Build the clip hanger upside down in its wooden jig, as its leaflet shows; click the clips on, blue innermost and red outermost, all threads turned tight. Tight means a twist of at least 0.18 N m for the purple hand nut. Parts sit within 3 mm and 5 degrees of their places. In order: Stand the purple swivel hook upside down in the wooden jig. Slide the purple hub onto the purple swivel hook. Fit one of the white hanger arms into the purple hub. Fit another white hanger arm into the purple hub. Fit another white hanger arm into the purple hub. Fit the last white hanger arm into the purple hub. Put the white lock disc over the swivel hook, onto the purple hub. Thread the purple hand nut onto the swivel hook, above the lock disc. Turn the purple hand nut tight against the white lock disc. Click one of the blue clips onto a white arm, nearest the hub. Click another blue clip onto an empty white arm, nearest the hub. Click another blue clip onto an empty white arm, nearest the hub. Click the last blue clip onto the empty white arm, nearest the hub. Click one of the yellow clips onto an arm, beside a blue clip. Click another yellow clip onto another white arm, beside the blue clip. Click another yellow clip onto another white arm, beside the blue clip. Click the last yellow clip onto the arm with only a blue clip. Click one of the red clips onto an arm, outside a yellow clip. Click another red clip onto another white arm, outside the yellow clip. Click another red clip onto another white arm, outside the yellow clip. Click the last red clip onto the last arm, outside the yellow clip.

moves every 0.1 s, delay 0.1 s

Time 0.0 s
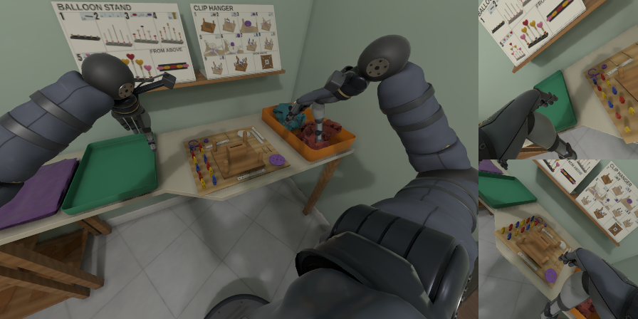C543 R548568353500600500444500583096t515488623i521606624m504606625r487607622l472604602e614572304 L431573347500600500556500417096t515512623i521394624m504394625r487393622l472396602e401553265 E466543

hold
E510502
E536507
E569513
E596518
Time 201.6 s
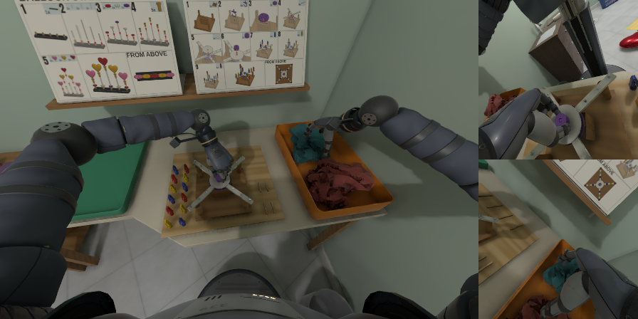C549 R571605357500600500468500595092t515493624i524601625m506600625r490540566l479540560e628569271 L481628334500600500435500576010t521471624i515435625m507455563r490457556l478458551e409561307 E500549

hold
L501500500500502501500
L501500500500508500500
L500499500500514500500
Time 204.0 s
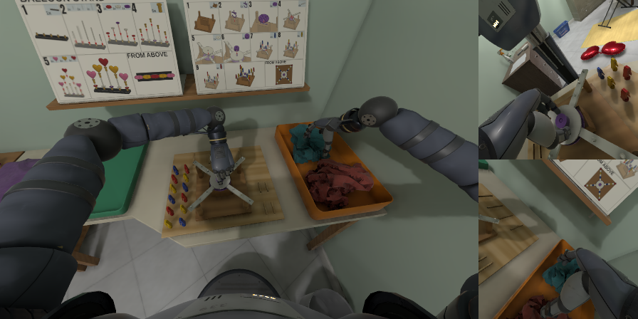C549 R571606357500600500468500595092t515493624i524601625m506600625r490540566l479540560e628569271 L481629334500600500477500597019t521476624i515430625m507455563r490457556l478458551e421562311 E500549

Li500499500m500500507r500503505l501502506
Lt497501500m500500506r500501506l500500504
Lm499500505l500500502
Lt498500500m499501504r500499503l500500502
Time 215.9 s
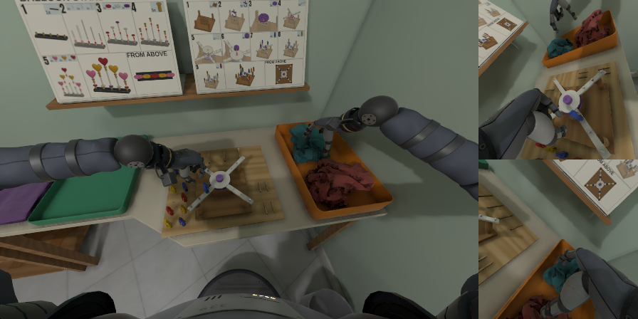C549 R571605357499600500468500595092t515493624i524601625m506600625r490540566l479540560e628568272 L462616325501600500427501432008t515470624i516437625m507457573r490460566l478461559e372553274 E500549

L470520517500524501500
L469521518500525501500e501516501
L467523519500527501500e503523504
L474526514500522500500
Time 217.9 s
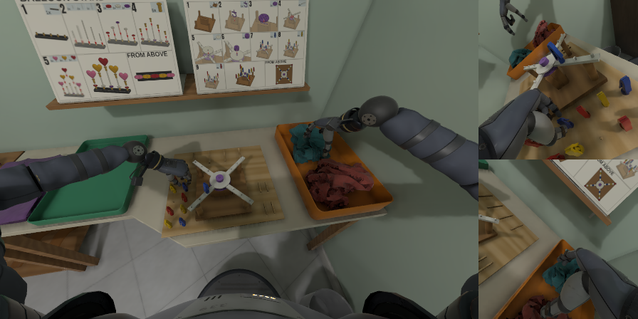C549 R571605357500600500468500595092t515493624i524601625m506600625r490540566l479540560e629568271 L441645337500600500402500482008t515470624i516437625m506457574r490460566l478461559e375568275 E500549

hold
Lt500495500i500505500
Lt500496500i500505500
Lt500496500i500505500
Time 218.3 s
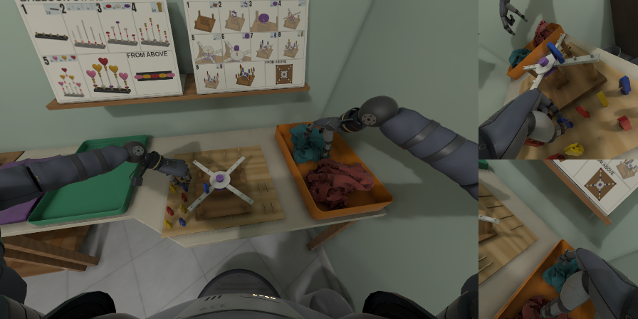C549 R571605357500600500468500595092t515493624i524601625m506600625r490540566l479540560e629568271 L441645337500600500402500482001t515465625i516441626m506457574r490460566l478461559e375568275 E500549

Lt501496499i501504499
Lt501491496i501508496m500500498r500500498l501500498
Lt502486494i503513494m500500497r500500497
L500495500t501487495i502512495r500500497l501500497
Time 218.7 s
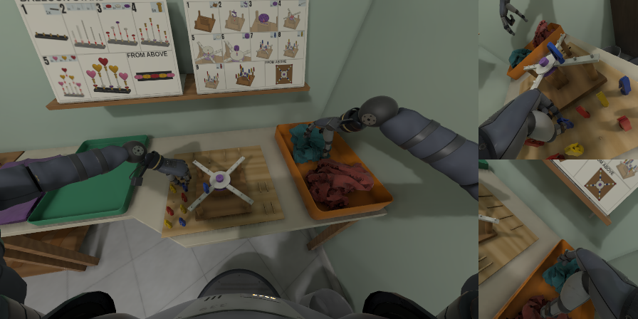C549 R571605357500600500468500595092t515493624i524601625m506600625r490540566l479540560e629568271 L441645337500600500402500482000t515464624i516443625m506456573r490460565l479461558e375568275 E500549

L500486500t501487496i502512496m500500497r500500497
L500472500m500500497r500500497l501500498e496487497
L500460500m500500497r500500497l500500498e495482496
L505453501500498500500e496480497
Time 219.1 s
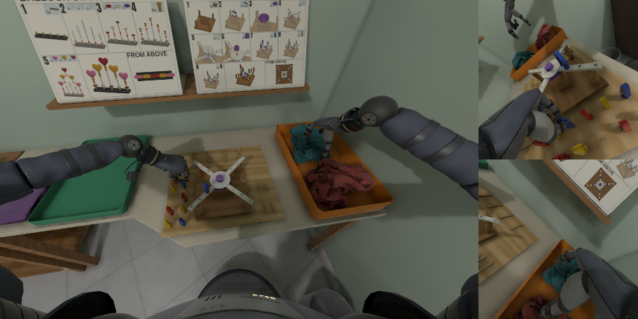C549 R571605357500600500468500595092t515493624i524601625m506600625r490540566l479540560e629568271 L441636337500600500402500482000t515463624i516443625m506456569r490460561l479461555e374565274 E500549

L513450503500495500500m500500497r500499497l500500498
L526458505500489500500
L540470508499482500500t502488496m500500497r500499498l500499498
L549480510499478500500
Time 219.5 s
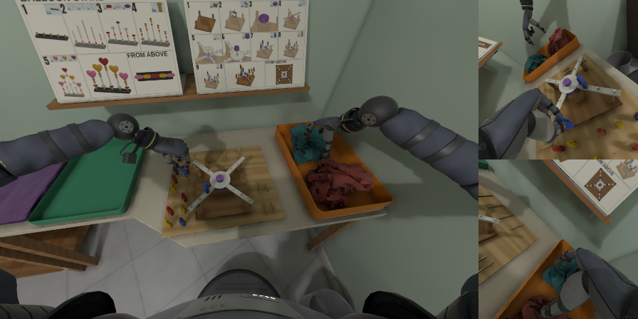C549 R571605357500600500468500595092t515493624i524601625m506600625r490540566l479540560e629568272 L449617339500600500405500470000t515463624i516443625m506456566r490459558l479461553e373558275 E500549

L553485511500476500500m500500497r499499498
L554487511500475500500e529483534
L554487511500475500500m500499498r500499499l500499499e533482535
L553489510501476499500
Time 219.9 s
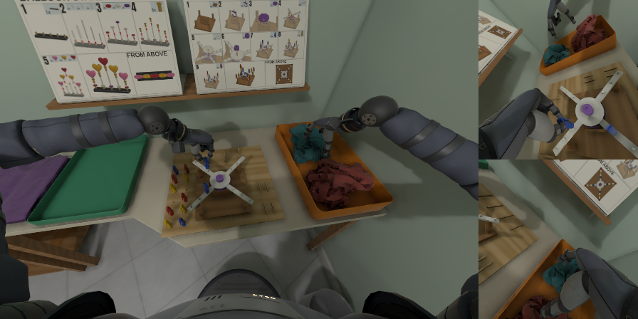C549 R571605357500600500468500595092t515493624i524601625m506600625r490540566l479540560e629568271 L472610344499600499421499439000t515463624i516443625m506456563r490458556l478460552e383551287 E500549

L553492510501476499500
L539504508500481500500
L519520504500491500500
L503523501500497500500
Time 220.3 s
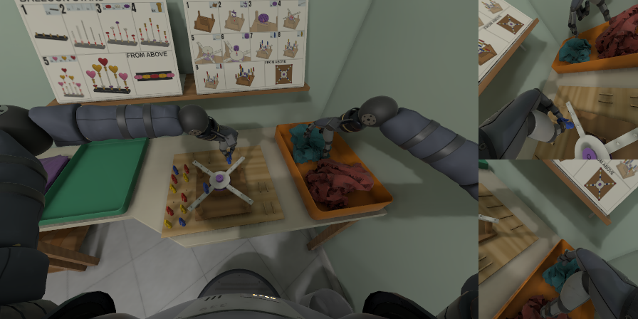C549 R571606357499600500468500595092t515493624i524601625m506600625r490540566l479540560e628568271 L491610348499600500442500418000t515463624i516443625m506455563r490458556l478459551e399548302 E500549

L498511500
hold
hold
hold
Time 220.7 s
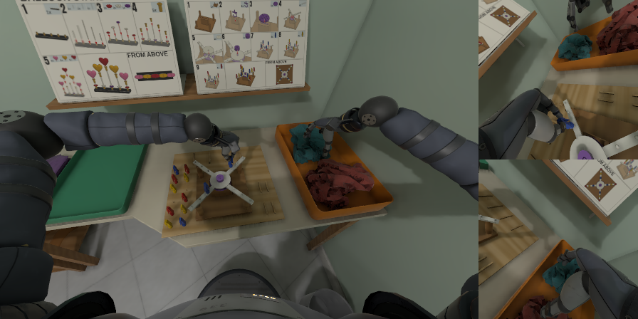C549 R571605357500600500468500595092t515493624i524601625m506600625r490540566l479540560e629568271 L491615348500600500443500418000t515463624i516443625m506455563r490458556l478459551e402552303 E500549

hold
L499501500
L499503499501500499500
L500505499502500498500
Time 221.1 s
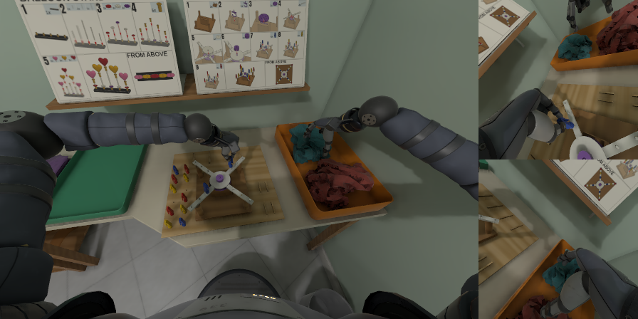C549 R571606357500600500468500595092t515493624i524601625m506600625r490540566l479540560e629568271 L491615348500600500443500418000t515463624i516443625m506455563r490458556l478459551e401552303 E500549

L500505499502500498500e496502498
Re499502501 L499505499
L499506499
L500506500
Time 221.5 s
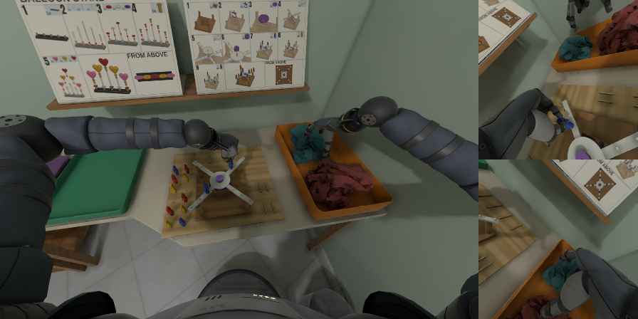C549 R571606357500600500468500595092t515493624i524601625m506600625r490540566l479540560e629568272 L491617348502600502443503418000t515463624i516443625m506455563r490458556l478459551e400553302 E500549

L500505500501501500500
L500504500
L500502500500500500500
hold
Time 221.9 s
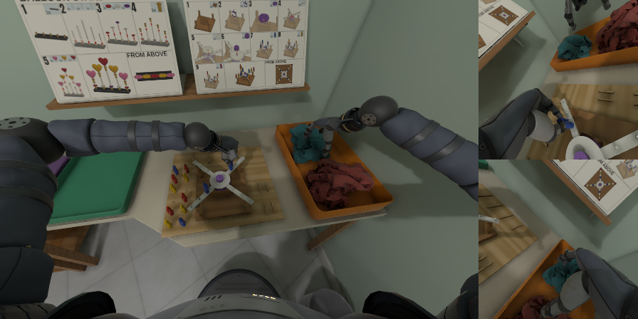C549 R571605357500600500468500595092t515493624i524601625m506600625r490540566l479540560e628569271 L491619348502600503443504418000t515463624i516443625m506455563r490458556l478459551e400555302 E500549

hold
L500502500
L500505499
L500507499
L499508500
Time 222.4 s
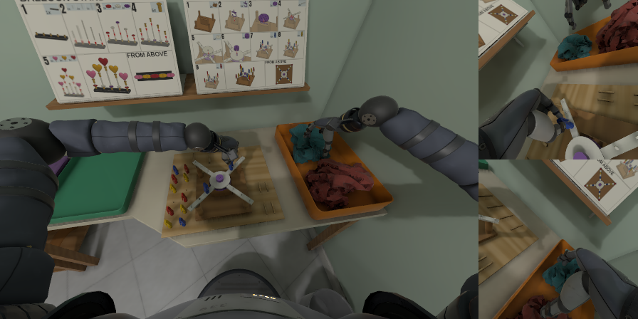C549 R571605357500600500468500595092t515493624i524601625m506600625r490540566l479540560e628569272 L491620348502600503443504418000t515463624i516443625m506455563r490458556l478459551e400555302 E500549

L499510500
L499510500
L499510500
L499509500
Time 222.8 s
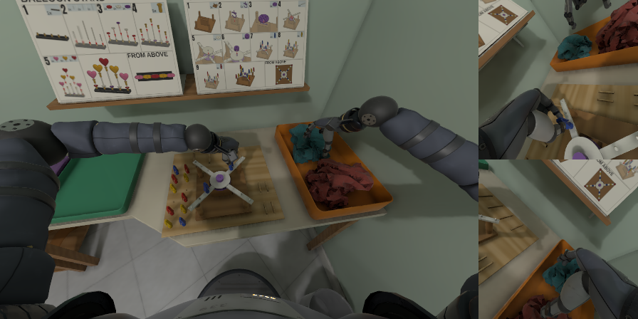C549 R571605357500600500468500595092t515493624i524601625m506600625r490540566l479540560e629569272 L491620348502600504443504418000t515463624i516443625m506455563r490458556l478459551e400556303 E500549

L499507500t503488496r499499499l500499500
L499504500
L499501500
L499499500
L499499500
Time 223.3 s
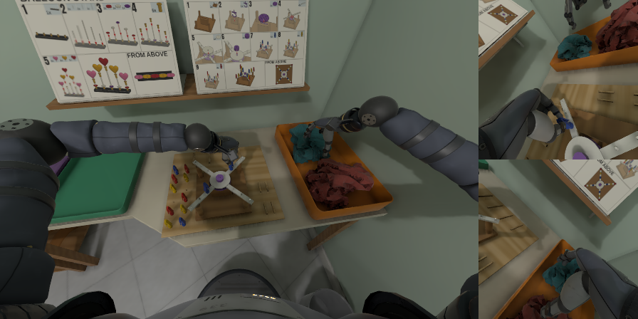C549 R571605357500600500468500595092t515493624i524601625m506600625r490540566l479540560e628569272 L491620348502600503443504418000t515463624i516443625m506455563r490457556l478458551e400556302 E500549

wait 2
Lt501494498i501506498
Lt500499500i500500501
Lt500501500i500498500
Lt500503500i499498500
Lt500504500i499497499
hold
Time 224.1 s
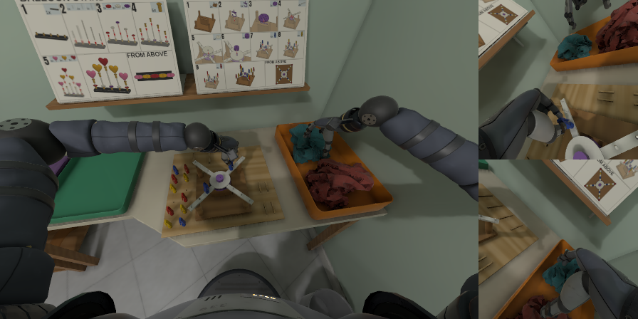C549 R571605357500600500468500595092t515493624i524601625m506600625r490540566l479540560e628569272 L491620348502600503443503418002t515465624i516441626m506455562r490457556l478458551e400556302 E500549

Li500497500m500500502r500501502l500501501
Lt500501500m500503504r500502506l501502505
Lt500501500m500501507r500501504l501501503
Lm500500504r501503504l501501505
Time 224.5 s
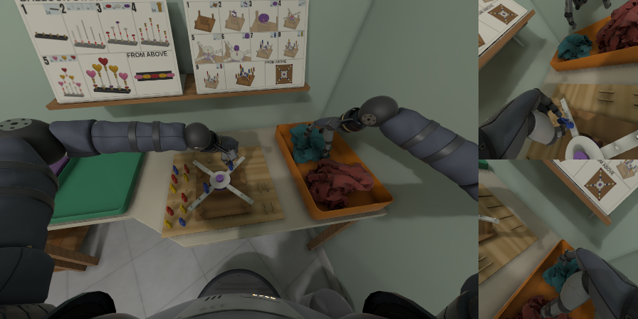C549 R571605357500600500468500595092t515493624i524601625m506600625r490540566l479540560e629569271 L491620348502600503443503418007t515468624i516438625m506455564r490458557l478459552e400556302 E500549

L500494499t500501500i499500500m500500503r501502504l501501504
Re500499500 L500485499m500499504e499488499
L495481501500501500500r500500502l500500502
L487482502500504500500m500499503r500499501l500500501
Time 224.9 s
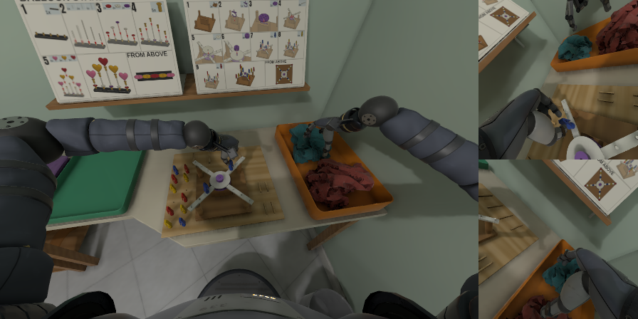C549 R571606357500600500467500595092t515493624i524601625m506600625r490540566l479540560e629569271 L491617347502600503443503418007t515469624i515437626m506457570r491461564l479461558e400553302 E500549

L473491505500509500500m500500502r499499501
L457505508499515500500m500500502r499499501
L447514510499518501500r500500502
L445516511500518501500m500500501r500500501
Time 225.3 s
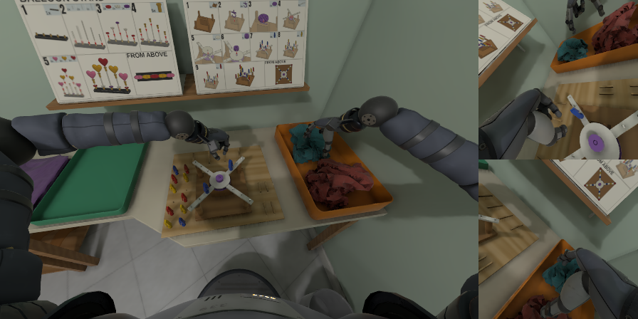C549 R571606357499600500468500595092t515493624i524601625m506600625r490540566l479540560e628569271 L479614349502600502432503426008t515469624i515437626m506456573r490460565l479461559e391551296 E500549

L445516511500518500500
L445516511500519500500
L445516511500519501500
L445517510499519501500e494514492
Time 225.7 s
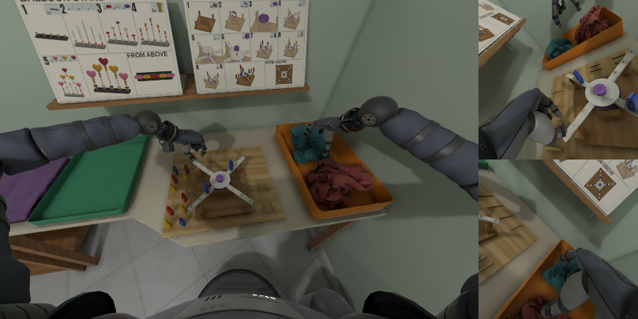C549 R571606357499600500468500595092t515493624i524601625m506600625r490540566l479540560e629569271 L455621354502600501415502447008t515469624i515437626m506456574r490460566l479461559e381557285 E500549

L446516510499519501500
L447515511500519501500
L457520508500516501500
L475526505500510501500
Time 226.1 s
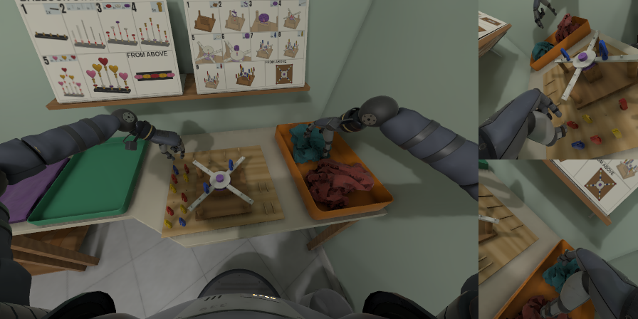C549 R571605357500600500468500595092t515493624i524601625m506600625r490540566l479540560e629568271 L434626358501600500405501469008t515469624i515437626m506456574r490460566l479461559e380563283 E500549

L490523502
L498511500
hold
hold
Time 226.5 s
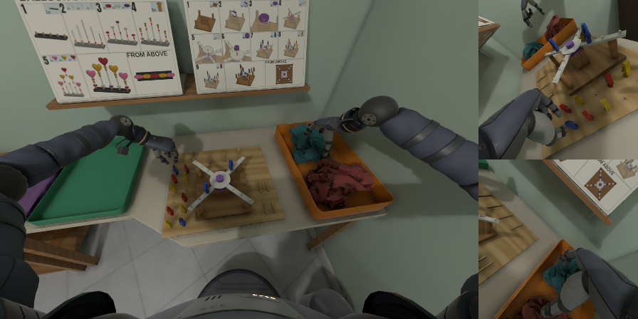C549 R571605357500600500468500595092t515493624i524601625m506600625r490540566l479540560e629568271 L424636359500600500402500481008t515469624i515437626m506456574r490460566l479461559e382568285 E500549

hold
L500509501
L501517501e504505503
L501521500e505507504
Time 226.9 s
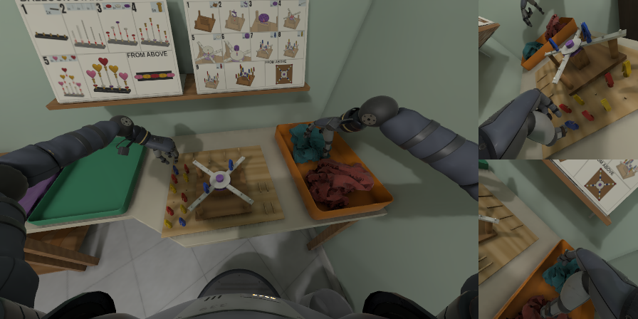C549 R571605357500600500468500595092t515493624i524601625m506600625r490540566l479540560e629568272 L425637360500600500402500481008t515469624i515437626m506456574r490460566l479461559e382568285 E500549

L500518500e504507502
L500511500
hold
L500500500
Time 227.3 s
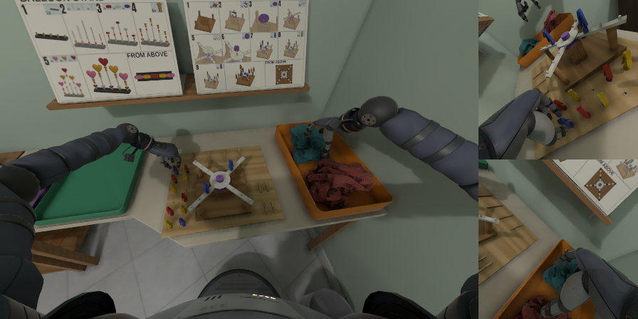C549 R571606357500600500468500595092t515493624i524601625m506600625r490540566l479540560e629569271 L425645360500600500402500481008t515469624i515437626m506456574r490460566l479461559e384571286 E500549

hold
Lt500497500i501505500
Lt500496500
Lt500496500i501506500
Lt500496500i500506500
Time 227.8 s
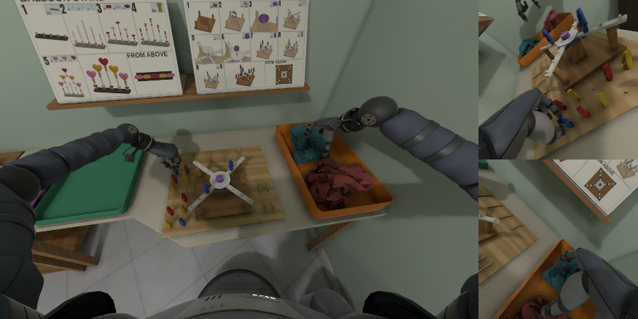C549 R571606357500600500468500595092t515493624i524601625m506600625r490540566l479540560e629569271 L425645360500600500402500481003t515466624i516441626m506456574r490460566l479461559e384571286 E500549

Lt500496500i500506500
Lt500497499i500504498
Lt501492497i502509496m500500498r500499498l500500498
Lt501487495i502513494m500500497r500500497
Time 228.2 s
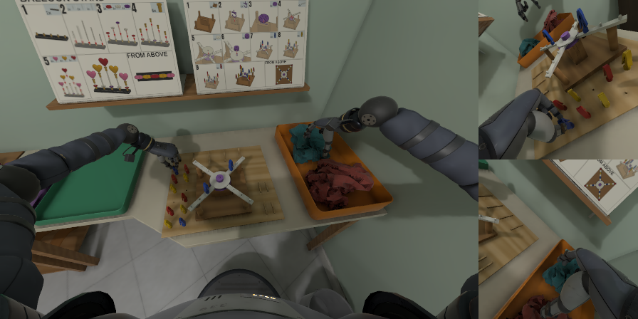C549 R571606357500600500468500595092t515493624i524601625m506600625r490540566l479540560e628569272 L425645360500600500402500481001t515466625i516444626m506456574r490460566l479461559e384571287 E500549

L500499500i502512495m500500497r500500497l501500497
L500491500t501486495i502513495m500500497r500500497
L500481500t502487496m500500497r500500497l501499498
L501468499501501500500m500500497r500500497l500500498
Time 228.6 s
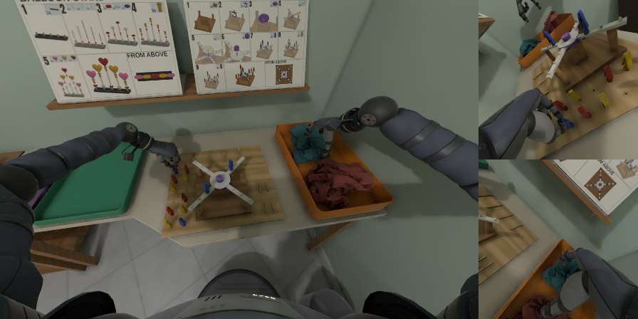C549 R571606357500600500468500595092t515493624i524601625m506600625r490540566l479540560e629569271 L425642360500600500402500481000t515464624i516444625m506456570r490460562l479460556e383571286 E500549

L503458498500502500500
L514457495500508500500m500500497r500499497l500500498e498479502
L528461490500515500500
L541470486500521500500m500500497r500499498l500499498
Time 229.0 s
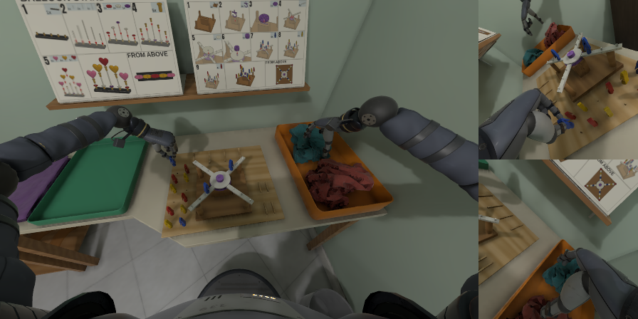C549 R571605357500600500468500595092t515493624i524601625m506600625r490540566l479540560e629568272 L429625358500600501401500490000t515465624i516444625m506456567r490460559l479460554e381563285 E500549

L548479483499525500500
L549483483499527500500m500500497r500499498l500499498
L549484482500528500500e525492524
L550484482500527500500
